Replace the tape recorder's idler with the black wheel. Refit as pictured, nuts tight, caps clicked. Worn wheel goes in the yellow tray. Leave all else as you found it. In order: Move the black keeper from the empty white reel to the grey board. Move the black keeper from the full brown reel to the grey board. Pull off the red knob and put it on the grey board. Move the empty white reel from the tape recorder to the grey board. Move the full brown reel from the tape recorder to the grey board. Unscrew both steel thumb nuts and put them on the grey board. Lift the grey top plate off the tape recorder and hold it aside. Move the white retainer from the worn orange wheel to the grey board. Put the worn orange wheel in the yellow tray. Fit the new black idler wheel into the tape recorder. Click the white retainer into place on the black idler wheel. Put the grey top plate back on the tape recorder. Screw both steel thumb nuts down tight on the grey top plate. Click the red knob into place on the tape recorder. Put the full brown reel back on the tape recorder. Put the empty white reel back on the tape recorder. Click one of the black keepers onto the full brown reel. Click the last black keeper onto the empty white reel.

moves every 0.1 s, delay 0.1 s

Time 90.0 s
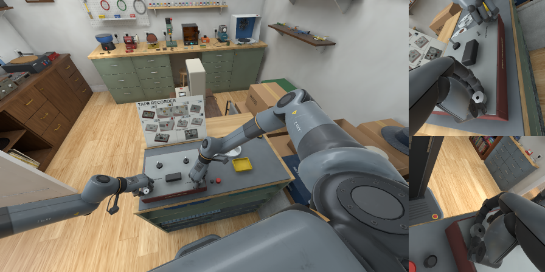C548 R490674323499600500455500411010t517528607i525563609m506545564r487542557e556563331 L427669309500600500443500418018t516472624i525438625m506437625r487444621e373561240 E481549

R498499498500443499500 L501500499501444501500
R499499498500443499500 L501500499501444501500
R499499498500443499500 L501500499501444501500
R500500498500443499500 L501500499500444501500t503489497e512533514
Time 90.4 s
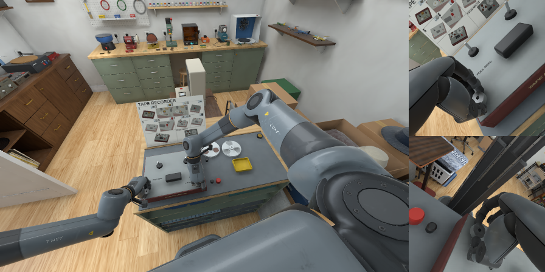C548 R491674322499600499539500408010t517528607i525563609m506545564r487542557e535564331 L427669309501600500525500403018t516472624i525438625m506437625r487444621e375571237 E481549

R500500498501444499500 L501500499500445501500
R500499498501456499500 L502500499500458502500e517529518
R500499498500478499500 L502500498500480502500
L502500499500495501500
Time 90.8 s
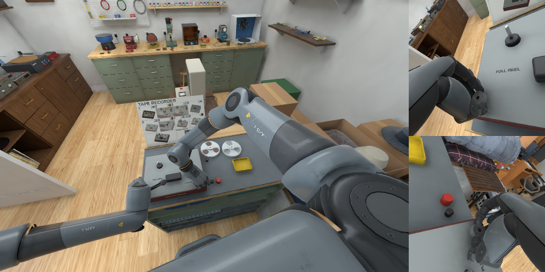C548 R491674322500600500585500447010t518528607i525563609m506545564r487542557e523561328 L427669309500600500576500434018t517472623i525437625m506438625r487444621e381582243 E481549

hold
hold
R499500499500501500500t500502499i500497499 Lt501495499i500505499m500501500
Rt499500500i500499500 L501500499499502500500t500501500i500501500m500501500
R499499499500501500500t500499500i500501500 Li500499500m500499500r500499500
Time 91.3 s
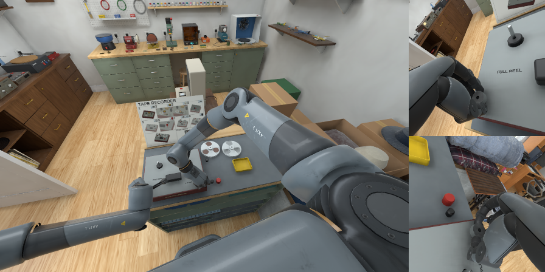C548 R491674322500600499584499446010t518528607i525563609m506545564r487542557e523561328 L427669309500600500576500435019t517472623i525437626m506437625r487444621e381582243 E481549

R499500499501505500500t500498500i500501500 L501500499500505500500t500502500i500499500m500498500r500498500
R499500500501524500500t500497500i500502500 L501500499500524500500t500502500i500498500r500497500
R499500500500544500500t500496500i500503499 L500500500500543499500t500503500i500498500m500497500r500496500e484470486
R499500502500553501500t500494500i501507499m500499504r500499503 L500500500500553499500t500507500i501490499m500492499r499489500
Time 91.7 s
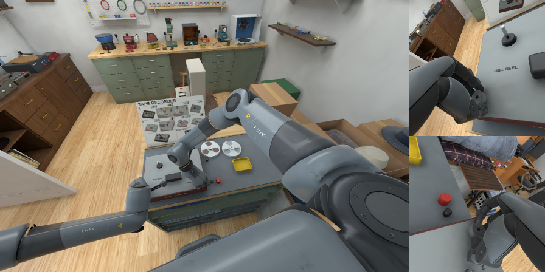C548 R491673322501600500568500427014t517525607i526566609m506545564r487542557e530563330 L428670309499600500557500418023t517474624i525434626m506435625r486442621e377576240 E481549

R499500503500555501500t500496500i501507500m500500506r500499505 L500499500500556499500t500505500i501491498r499486500
R500500502500556501500i500504500m500500506r500499505e546501503 L499499499500557500500t500503500i501494499e491470491
R501500502500556501500m500500506r500499506 L499499500500557499500i500499500
R501500502500556501500i500499500m500499505r500499505 L499499500500557499500i500502500
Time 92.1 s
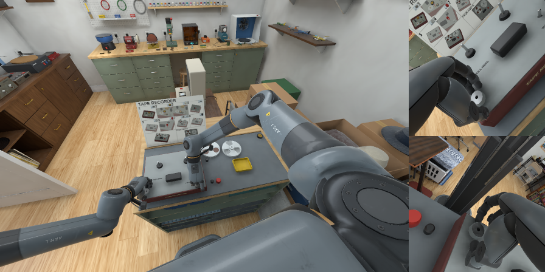C548 R490673323501600500490500400021t517521607i526572609m506545570r487541562e549564332 L428670309499600500476500403036t516479624i526426624m506427624r485429621e373563237 E481549

R501500503500556501500m500499504 L499499500500557499500r500499500
R502499502500556501500 L499499501500557499500e508493528
R502499501500556501500m500500501 L499499502499557499500
R502500501500557501500 L499500501499556500500
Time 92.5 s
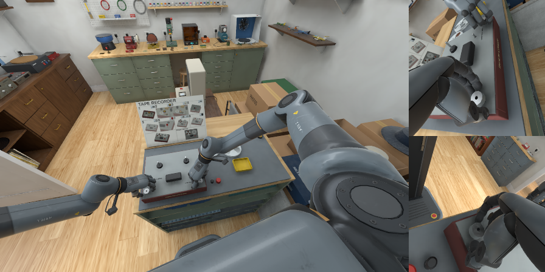C548 R490673324501600500418500442020t517521607i526571609m506543574r487540566e570563328 L428670309500600501410500456036t516479624i526427624m506427624r485427621e376560248 E481549

R502500501500557501500 L499500501499556500500
R503499500501556501500 L500499501499557500500
R503500499501556500500 L500499502500557500500
R502500498501556500500 L500499502500556501500
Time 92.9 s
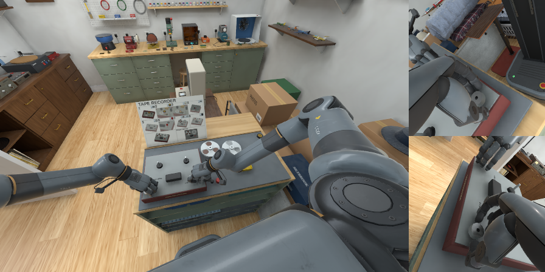C548 R491673325500600499403500525020t517521607i526571609m506544574r487540566e582567322 L428670309501600501408500539036t516479624i526427624m506427624r485427621e386562265 E481549

R502500498501556500500e502530490 L501499501499556501500
R502499497501556500500 L501499501499557501500
R501499497502556499500e483540493 L500500502500557501500
R500500496501556499500e474543493 L501500502500557501500
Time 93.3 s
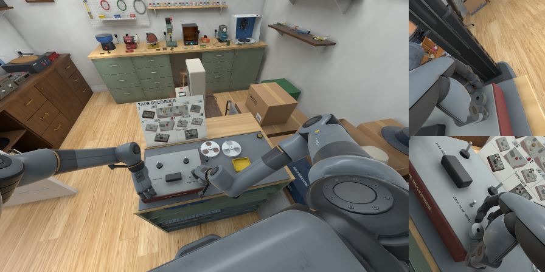C548 R492674324499600498455501589020t517521607i526571609m506544574r487540566e579582318 L428670309501600501469500595036t516479624i526427624m506427624r485427621e400562279 E481549

R499499496501552499500e472541491 L501499501500553501500
R500499497501532499500e481526493 L500499500500533501500
R499499498501511499500
L501500500499502500500
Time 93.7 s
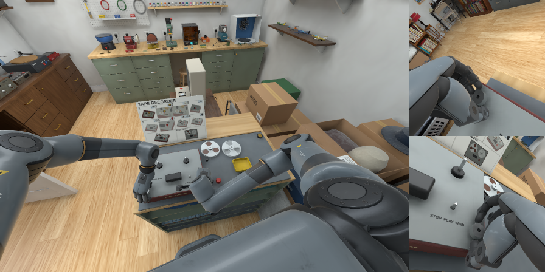C548 R493673323499600499514501599020t517521607i526571609m506544574r487540566e572593315 L428670309501600501529499596036t516479624i526427624m506427624r485427621e406558284 E481549

hold
L500500501
Rt500503500i500498500 Lt500497500i500502500m500503500r500503500
Rt500505500i500495500 L500500500501499500500t500495500i500504500m500505500r500505500
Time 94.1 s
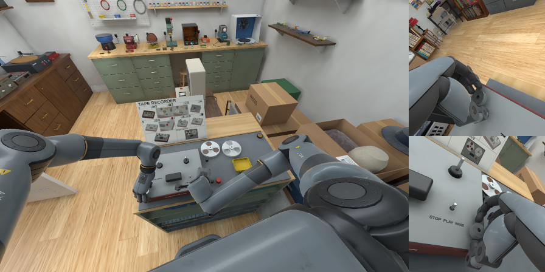C548 R493673323499600500515501599020t517521607i526571609m506544574r487540566e572593315 L428670309501600500530500595036t516479624i526427624m506427624r485427621e407558284 E481549

R500500500500499500500 Li500504500r500505500
Ri500495500 L500499500500499500500t500496500i500504500m500505500r500506500
R500500500500499500500t500502500i500495500 L500499500500499500500t500496500i500504500m500505500r500506500
R500499500500498500500i500495500 L500500500500498500500t500496500i500504500m500505500r501506500
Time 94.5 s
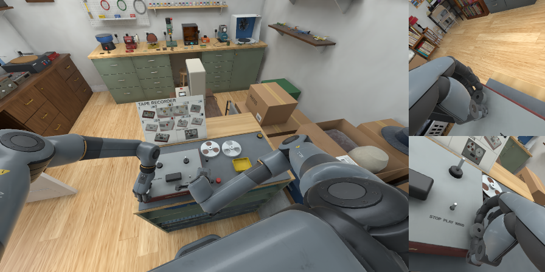C548 R492673323499600500514501599013t517526607i526566609m506544574r487540566e572593315 L428670309501600500529499596025t517474624i525432624m506433624r486434621e407558284 E481549

Rt500498500i500499500 Lt500496500i500504500m500505500r501506500
R500500499500499500500t500501499i500498498m500500499r500500499 L500500500500499500500t500496500i500499500m500505500r501506500
R500500499500495500500t501504498i500496497m500500497r500500497 L500500500500495500500t500501500i500499500m500502500r501506500
R500500501500477500500t501504499 L500500500500478500500t501496499i500502499m500500499r500501500e492503494
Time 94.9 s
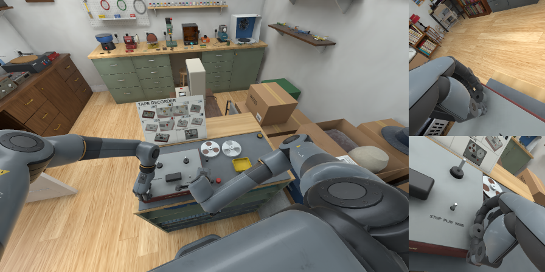C548 R492673323499600500511500599013t517525607i526565609m506544574r487540566e573592316 L428670309501600500526500597019t516471624i525434625m506437625r486441621e406559284 E481549

R500500502500459500500t500502500i500496499m500500497r500500497 L500500500500459500500t501492498i500505499m500501499
R499499502500449500500t500502500m500500497r500500497e523461508 L499500500500448500500t501493498
R498499501500444501500t500503499i500497500m500500497 L499500499500444500500t501493498m500502499
R498500501500443501500t500504499i500496499m500500497r500500497e514462507 L499500499500443500500t502493498i500504499m500503499
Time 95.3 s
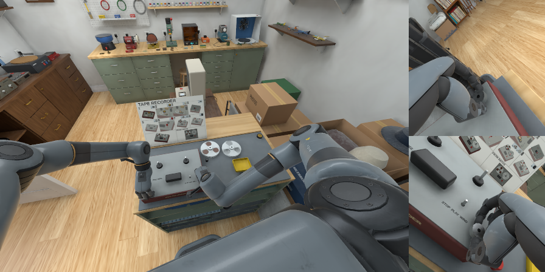C548 R492674324500600500450500587010t518527608i525563608m506544570r487540562e581577319 L428670309500600500464500593018t516470623i525435624m506437625r486441621e396562276 E481549

R499499501499443500500t500504498m500500497r500500497 L499500498500443499500t502491498i500505499
R499499501499443500500t500504498i500496498m500500497 L499500498501444499500t502490498
R498500500499443501500t500506498i499494498m500500497r500501498 L499500498501444500500e469494460
R498499500499444500500m500500497 L500500498500443500500
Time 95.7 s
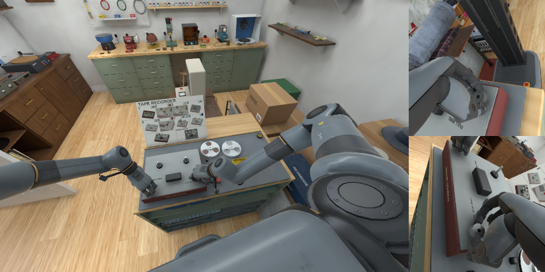C548 R491673324500600500402500518009t518528607i525563608m506544566r487540559e580565323 L428669309500600501406499534018t516471623i525435624m506437624r486441621e383561260 E481549

R498499500499444500500m500501498r500501499 L500500498500443499500
R498500500499443500500 L500500498501443499500
R498500499499443500500m500501499r500501499 L501500498501443499500
R498500499500444499500 L502500498501444499500
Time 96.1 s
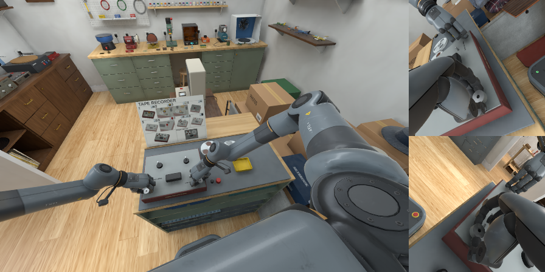C548 R491673324499600500422499437009t517528607i525562609m506545564r487541558e564563330 L427669310499600500413500450017t516470623i525435624m506437624r486441621e375560244 E481549

R498500499500443499500 L502500498501444500500
R499499498500443499500 L502500499500444500500
R499499498500443499500 L502500499500443500500
R499500498500444499500 L502500499501443500500e506527503
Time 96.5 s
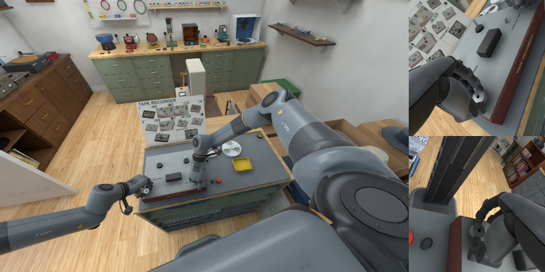C548 R491673323499600500497500400010t517528608i525563609m506545563r487542557e543563332 L427669309500600500481500402017t516471623i525435624m506437624r486441621e374566236 E481549

R500500498500444499500 L502500500501444501500
R500500498500443499500 L503499501500444501500
R500500498500447499500 L503499500500447501500e519535520
R500500499500467499500 L502499500500467501500t504490497
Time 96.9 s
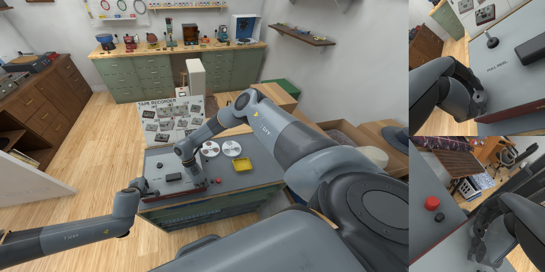C548 R491673322500600500573500431010t517528607i525563609m506545563r487542557e525561329 L427669309501600500562499421017t516470623i525435624m506437624r486441621e379580242 E481549

R499500499500488500500 L502500501500489501500
R499500499
hold
Rt501504498i500495498r500501500 Lt502493498i500504499m500502499
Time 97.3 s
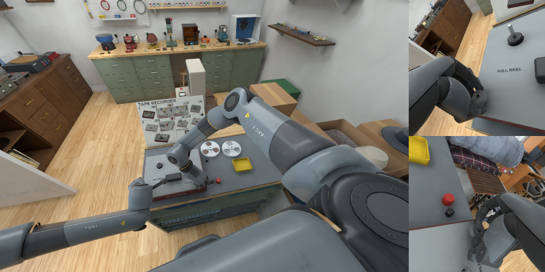C548 R491673322500600499585500447010t517528607i525563609m506545563r487542557e523561329 L427669309500600500576500435017t517470623i525435625m506437624r486441621e381582244 E481549

Rt500501499i500498499 Lt500498500i500501500m500501500
R499500499501501500500t500499500i500501500r500499500 L501499501500501500500t500501500i500499500m500499500
R499500499501502500500t500498500i500501500r500499500 L501499501500502500500t500501500m500498500r500498500
R499500500500505500500t500498500i500502500 L501500500500506500500t500501500i500498500m500497500r500497500
R499500501500523500500t500497500i500502500 L501500500500523500500t500502500i500497500m500497500r500496500
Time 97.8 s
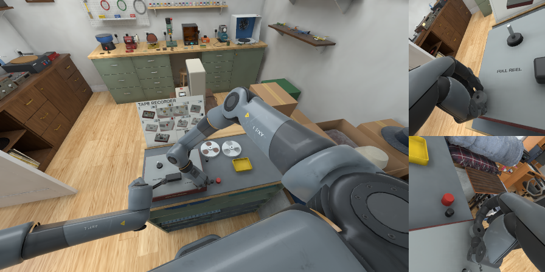C548 R491673322500600500583500445012t517527607i526565609m506545563r487542557e524561329 L427669309500600500574500433021t516472623i525434625m506436625r486440621e380581243 E481549

R499500501500543500500t500494500i501506500m500500502r500500502 L500500500500543499500t501505500i501494500m500493500r499493500e484471485
R499500501500553500500t500495500i501507499m500499506r500499505 L500500500500553499500t501506500m500493500r499488500
R500500502500556500500t500497500i501506500m500498507r500498506 L500499500500556499500e487467485
R500500503500557501500i500502500m500499508r500499506 L500500499500557499500t500503500
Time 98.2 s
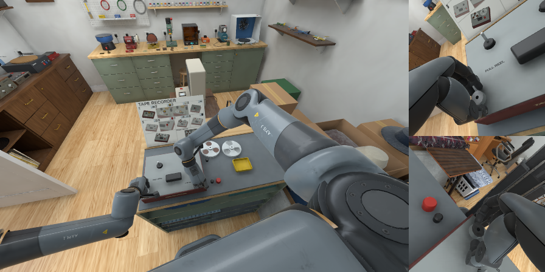C548 R490673322501600500533500406020t517521607i526571609m506544567r487541560e539564331 L428669309499600500519500402032t517477623i526428625m506429625r485431621e374568237 E481549

R500500503500557501500m500500506r500500505 L499499499500557499500
R501500502499557501500e551497496 L499499499500557499500
R501500502500556501500r500500502 L499500500500557499500
R502500502500556501500m500500501 L499500500499557499500
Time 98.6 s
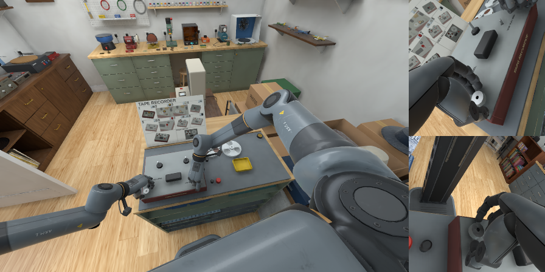C548 R490673323501600500450500414021t517521607i526572609m506544574r487540566e560563331 L428669309499600501437500422035t517479623i526428625m506427625r485427621e374560241 E481549

R502500502500556501500 L499500500499556500500e512500533
R503500501501556501500 L500499501499556500500
R503499500501557501500 L500500500499557500500
R503499500501557501500 L500500501499557500500
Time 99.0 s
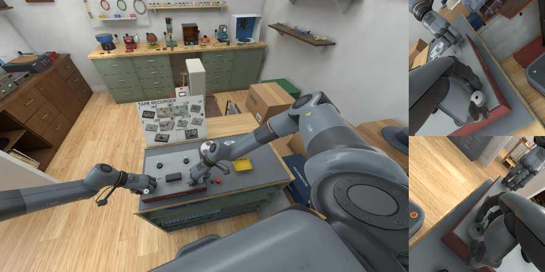C548 R491673324501600499402500481021t517521607i526572609m506544575r487540566e577564325 L428669309500600501400500497035t517479623i526428625m506427625r485427621e380561256 E481549

R503500499501557501500 L500499501499557500500e530502542
R502500499501556500500 L501499501499556500500
R502499499501556500500e500528492 L501500501499556501500
R502499498501556500500 L501500501500557501500
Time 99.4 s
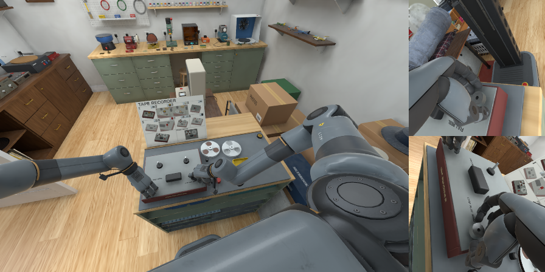C548 R492673324500600499422501563021t517521607i526572609m506544575r487540566e582573320 L428670309501600501432500574035t517479623i526428625m506427625r485427621e393562273 E481549

R501499497501556500500e483539494 L500499501500557501500
R501500496501556499500 L501499500500557501500
R500500496501552499500e472541491 L501500500499553501500
R500500496501533499500 L501500500499533501500
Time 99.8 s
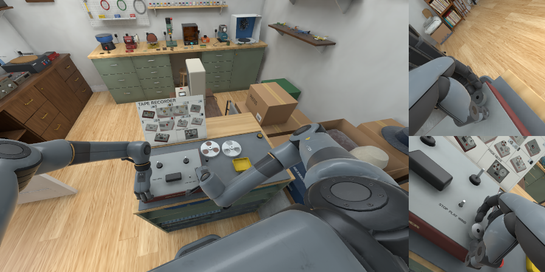C548 R493673324499600499496501600021t517521607i526572609m506544575r487540566e574590316 L428669309501600501511499599035t517479623i526428625m506427625r485427621e405559283 E481549

R499499498
R499499500501502499500 L500500500500502500500
hold
hold
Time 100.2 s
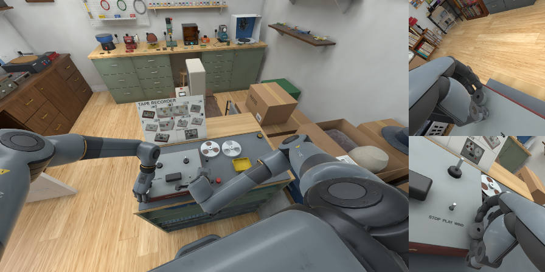C548 R493673323499600500515500599021t517521607i526572609m506544575r487540566e572593315 L428669309501600500530499595035t517479623i526428625m506427625r485427621e407558284 E481549

R500500499500499500500t500503500i500497500 L500500500500499500500t500497500i500503500m500503500r500504500
Rt500505500i499495500 Lt500494500i500505500m500505500r501506500
R500500500500498500500 L500500500500499500500m500505500
Ri499495500 L500500500500498500500t500496500i500505500m500505500r501506500
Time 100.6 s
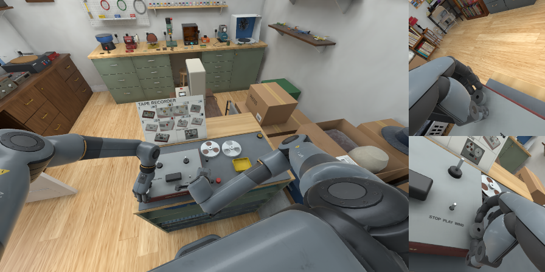C548 R493673323499600500514500599016t517524607i526568609m506544575r487540566e572592316 L428670309501600500529499596028t517475623i526431625m506431625r485431621e407558284 E481549

R500500500500499500500i499495500 Lt500496500i500505500m500505500r501506500
R500500500500499500500t500501500i499495500 L500499500500499500500i500505500m500505500r501506500
R500500500500499500500i500501500 L500499500500499500500t500497500i500501500m500505500r501506499
R500500500500495500500i500498499 L500500500500495500500t500501500m500505500r501506499
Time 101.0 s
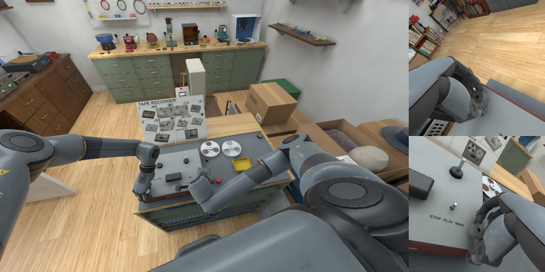C548 R493673323499600500512500599012t517526608i526564609m506544575r487540566e572592316 L428669309501600500527500596020t517472624i525435625m506436625r486438621e406558284 E481549

R500500500500477500500t501503499i500496498m500500497r500500498 L500500500500477500500t500498499i500503499m500501499r500503500
R499500502500459500500i500494497r500500497e520467509 L500500500500459500500t501493499i499506499e483507488
R499500502500448500500t501503499m500500497 L499500500500449500500t501491498i499507499m500500499
R499499502499444500500t500503498m500500497r500500497e520459507 L499500500500445500500t502491498m500501499
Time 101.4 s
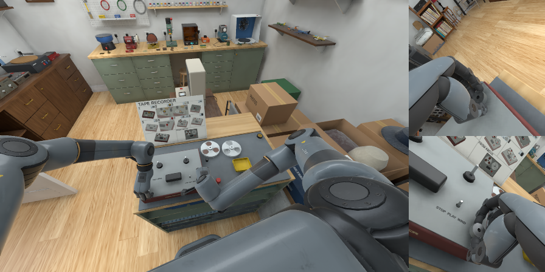C548 R492673324500600500469500595010t518527607i525563608m506544572r487540564e579581319 L428670309500600500485500599018t516471623i525436625m506437624r486442621e400561279 E481549

R499499501499444500500t500506498i500495499m500500497r500500497 L499500499500443500500t502491498i499506498m500503499
R498499501499443501500m500500497e506467507 L499500499501443500500i499507498
R498499501499443501500m500500497r500500497 L499500499501444500500t502490498
R498499501499443501500m500500497 L499500499500443499500
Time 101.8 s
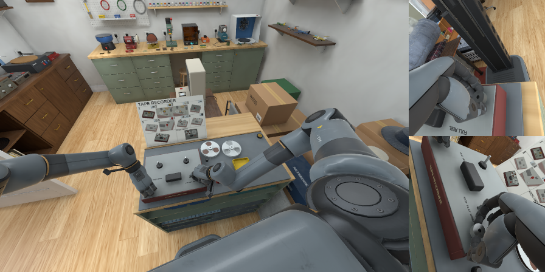C548 R491673324500600500408500539009t517528607i525563608m506544569r487540561e581567322 L428669309499600501415499553017t516471623i525436625m506438624r486442621e386562265 E481549

R498499501499444500500m500500497r500501497 L499500499501443499500
R498499500499444500500 L500500498501444499500
R498499500499443500500m500501498r500501498e464498515 L500500498501443499500
R498500499500443500500 L500500499500443500500
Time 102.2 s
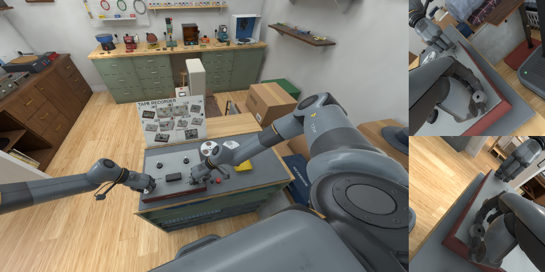C548 R491673324499600500410499456009t517528607i525563609m506544565r487541558e569563328 L427669309500600500405500470017t515471624i525436625m506438624r486442621e376560247 E481549

R498500499500443499500 L501500499500443500500
R498499499500443499500m500501499r500501499 L501500499501444500500
R498499498500444499500 L501500499501444500500t504490497m500501500
R499500498500444499500 L501500499501443500500
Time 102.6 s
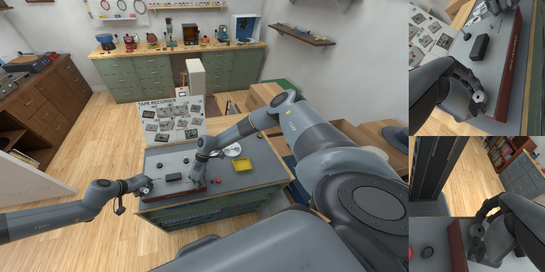C548 R491673323499600500475500403010t517528607i525563609m506545564r487542557e549564332 L427669309500600500460500408017t516471624i525436625m506438624r486442621e373562238 E481549

R499500498500443499500 L502500499501443501500
R499499498500443499500e450494496 L502500500501444501500
R500499498500443499500 L502500500500444500500
R500500498501447499500 L502499500500448501500e519534521
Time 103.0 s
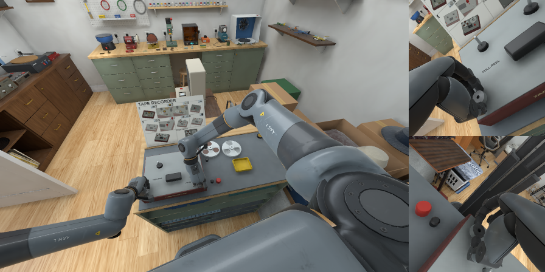C548 R491673322499600500557500418010t518528607i525563609m506546564r486542556e529562330 L427669309501600500544500410017t517471623i525436625m506438624r486442621e377576240 E481549

R500500499501467499500 L502499500500468501500
L502499500500488501500
R499500499500498500500
Rt500502499i500496498 Lt502492498i500506498
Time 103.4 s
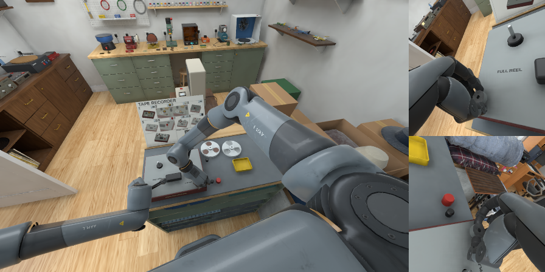C548 R491673322500600500584500446010t518528607i525563609m506546564r486542556e524560329 L427669309500600500576500435017t517471623i525436625m506438625r486442621e381581244 E481549

Rt500501499i500497499 Lt502493499i500505499
Rt500501500i500499500 L501500500500501500500t501498500i500502500m500501500
R499500499500501500500t500499500i500500501 L501500501500502500500t500501500i500499500m500499500r500499500
Ri500501500 Lt500501500i500499500r500498500
